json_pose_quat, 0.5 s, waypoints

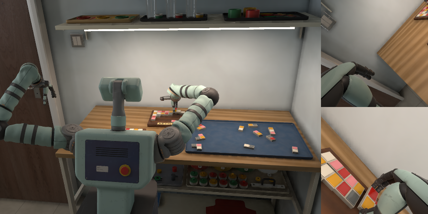R 696 -185 888, 9 1 -100, 100 2 9, 45, tips 13 10 104, 17 68 105, 3 68 105. L 333 419 1092, 0 0 -100, -100 0 0, 81, tips 13 10 103, 18 -89 104, 3 -90 105. Base. Camera -914 -357 1643, 90 15 -41, 14 -99 -3
{"right": {"position": [0.696, -0.185, 0.888], "rotation": [0.029, 0.700, 0.713, 0.033], "gripper": 0.045, "thumb": [0.013, 0.010, 0.104], "index": [0.017, 0.068, 0.105], "middle": [0.003, 0.068, 0.105]}, "left": {"position": [0.333, 0.419, 1.092], "rotation": [0.003, 0.708, -0.706, 0.000], "gripper": 0.081, "thumb": [0.013, 0.010, 0.103], "index": [0.018, -0.089, 0.104], "middle": [0.003, -0.090, 0.105]}, "base": [0.000, 0.000, 0.000]}

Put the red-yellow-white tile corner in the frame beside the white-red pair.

{"right": {"position": [0.696, -0.184, 0.870], "rotation": [0.029, 0.703, 0.710, 0.032], "gripper": 0.030, "thumb": [0.012, 0.020, 0.103], "index": [0.018, 0.061, 0.105], "middle": [0.003, 0.065, 0.104]}, "left": {"position": [0.334, 0.419, 1.092]}}
